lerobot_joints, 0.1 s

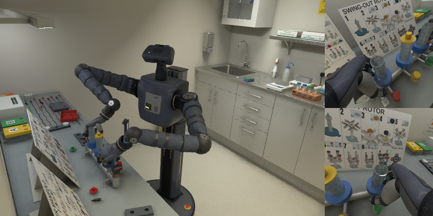R joints 115 26 -118 125 -120 85 -21, 502 -89 105, 31 28 -91, 66 -75 0, 44, tips 15 6 124, 15 87 125, 6 44 74, -10 40 65, -21 38 58. L joints 70 46 -64 94 91 -62 16, 568 116 104, -23 -34 -91, -83 56 0, 44, tips 15 -6 124, 15 -87 125, 7 -44 74, -10 -41 64, -22 -39 59. Torso joints 636. Base. Camera 1217 929 793, -73 -57 -38, -63 78 4
{"right_j1.pos": 115.1, "right_j2.pos": 26.3, "right_j3.pos": -117.9, "right_j4.pos": 125.5, "right_j5.pos": -119.9, "right_j6.pos": 84.6, "right_j7.pos": -20.6, "right_grip.pos": 46, "right_thumb_x.pos": 15.3, "right_thumb_y.pos": 6.5, "right_thumb_z.pos": 124.2, "right_index_x.pos": 14.8, "right_index_y.pos": 86.7, "right_index_z.pos": 125.3, "right_middle_x.pos": 6.2, "right_middle_y.pos": 43.8, "right_middle_z.pos": 74.2, "right_ring_x.pos": -9.8, "right_ring_y.pos": 40.2, "right_ring_z.pos": 64.7, "right_little_x.pos": -20.9, "right_little_y.pos": 38.0, "right_little_z.pos": 58.0, "left_j1.pos": 70.5, "left_j2.pos": 45.6, "left_j3.pos": -64.0, "left_j4.pos": 94.3, "left_j5.pos": 91.2, "left_j6.pos": -61.8, "left_j7.pos": 16.3, "left_grip.pos": 46, "left_thumb_x.pos": 14.7, "left_thumb_y.pos": -6.4, "left_thumb_z.pos": 123.9, "left_index_x.pos": 15.1, "left_index_y.pos": -86.7, "left_index_z.pos": 125.4, "left_middle_x.pos": 6.5, "left_middle_y.pos": -43.6, "left_middle_z.pos": 74.2, "left_ring_x.pos": -9.6, "left_ring_y.pos": -40.7, "left_ring_z.pos": 64.2, "left_little_x.pos": -21.6, "left_little_y.pos": -38.9, "left_little_z.pos": 58.9, "t1.pos": 636.3, "forward.pos": 0.0, "left.pos": 0.0, "turn_left.pos": 0.0}

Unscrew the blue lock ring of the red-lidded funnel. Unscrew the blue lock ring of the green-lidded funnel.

{"right_j1.pos": 113.9, "right_j2.pos": 16.3, "right_j3.pos": -116.0, "right_j4.pos": 116.7, "right_j5.pos": -105.7, "right_j6.pos": 96.0, "right_j7.pos": -3.9, "right_grip.pos": 46, "right_thumb_x.pos": 15.3, "right_thumb_y.pos": 6.2, "right_thumb_z.pos": 124.2, "right_index_x.pos": 14.8, "right_index_y.pos": 86.8, "right_index_z.pos": 125.3, "right_middle_x.pos": 6.2, "right_middle_y.pos": 43.8, "right_middle_z.pos": 74.3, "right_ring_x.pos": -9.8, "right_ring_y.pos": 40.2, "right_ring_z.pos": 65.9, "right_little_x.pos": -20.9, "right_little_y.pos": 38.9, "right_little_z.pos": 58.6, "left_j1.pos": 72.2, "left_j2.pos": 37.7, "left_j3.pos": -62.2, "left_j4.pos": 78.9, "left_j5.pos": 105.0, "left_j6.pos": -74.5, "left_j7.pos": -13.3, "left_grip.pos": 46, "left_thumb_x.pos": 14.4, "left_thumb_y.pos": -5.7, "left_thumb_z.pos": 123.9, "left_index_x.pos": 14.4, "left_index_y.pos": -86.6, "left_index_z.pos": 125.3, "left_middle_x.pos": 6.6, "left_middle_y.pos": -43.6, "left_middle_z.pos": 74.4, "left_ring_x.pos": -9.6, "left_ring_y.pos": -40.7, "left_ring_z.pos": 65.9, "left_little_x.pos": -21.4, "left_little_y.pos": -39.0, "left_little_z.pos": 58.9, "t1.pos": 635.9, "forward.pos": 0.0, "left.pos": 0.0, "turn_left.pos": 0.0}
